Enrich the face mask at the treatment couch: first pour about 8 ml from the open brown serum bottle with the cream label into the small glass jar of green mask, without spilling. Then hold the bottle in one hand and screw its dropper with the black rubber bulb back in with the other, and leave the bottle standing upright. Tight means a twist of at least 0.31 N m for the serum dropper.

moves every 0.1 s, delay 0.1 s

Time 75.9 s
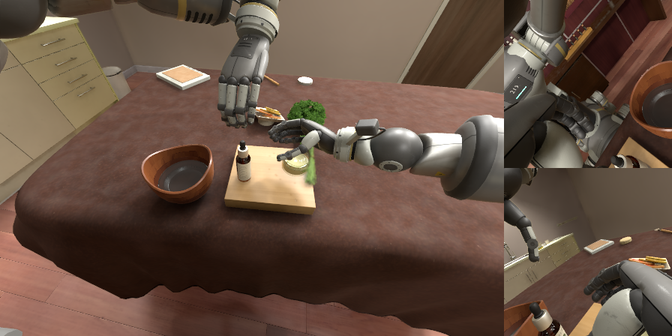C547 R513564327409539487482491598056t513505604i518573605m503574605r489574602l477575592e618531265 L493544325501600495539504592041t512488604i518434605m503434605r489434602l477433592e440500307

hold
hold
hold
hold
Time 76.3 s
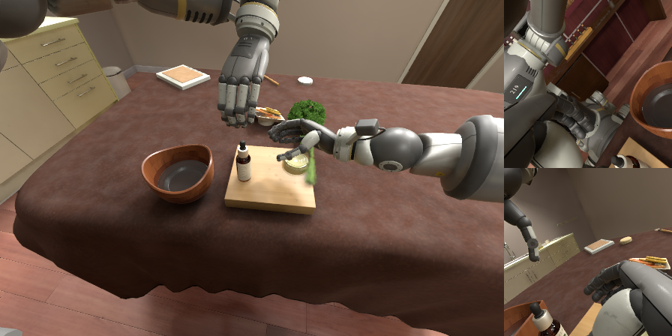C547 R513564327409539487482491598056t513505604i518573605m503574605r489574602l477575592e618531266 L493544325501600495539504592041t512488604i518434605m503434605r489434602l477433592e440499307

hold
hold
hold
hold
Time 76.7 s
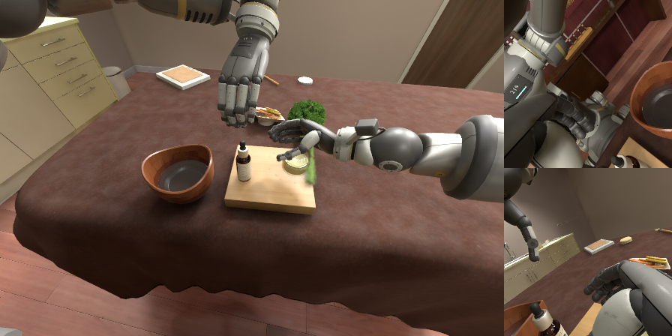C547 R513564327409539487482491598056t513505604i518573605m503574605r489574602l477575592e618531266 L493544325501600495539504592041t512488604i518434605m503434605r489434602l477433592e440499307

hold
hold
hold
hold
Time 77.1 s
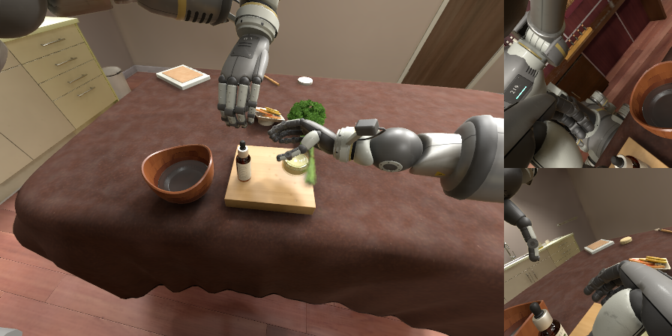C547 R513564327409539487482491598056t513505604i518573605m503574605r489574602l477575592e618531266 L493544325501600495539504592041t512488604i518434605m503434605r489434602l477433592e440500307

hold
hold
hold
hold
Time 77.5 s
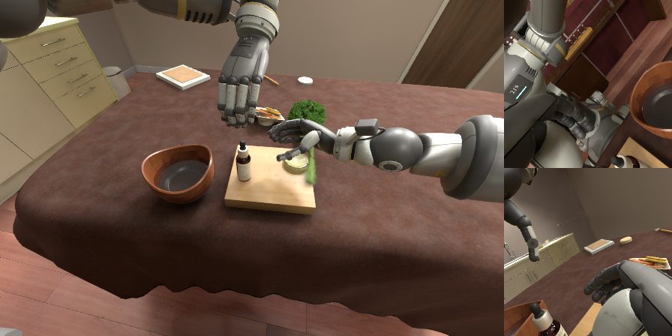C547 R513564327409539487482491598056t513505604i518573605m503574605r489574602l477575592e618531266 L493544325501600495539504592041t512488604i518434605m503434605r489434602l477433592e440500307

hold
hold
hold
hold
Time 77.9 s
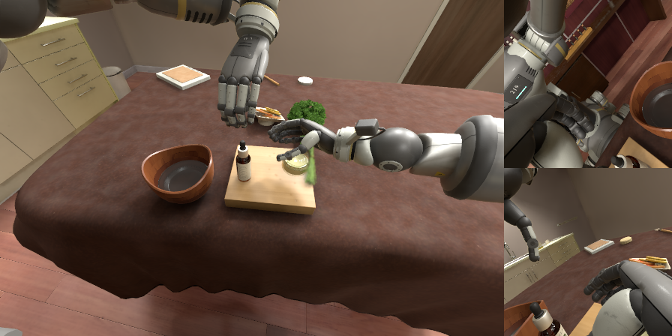C547 R513564327409539487482491598056t513505604i518573605m503574605r489574602l477575592e618531266 L493544325501600495539504592041t512488604i518434605m503434605r489434602l477433592e440499307

hold
hold
hold
hold
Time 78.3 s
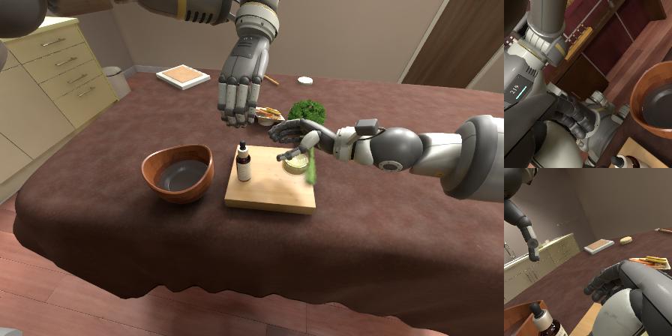C547 R513564327409539487482491598056t513505604i518573605m503574605r489574602l477575592e618531266 L493544325501600495539504592041t512488604i518434605m503434605r489434602l477433592e440499307

done
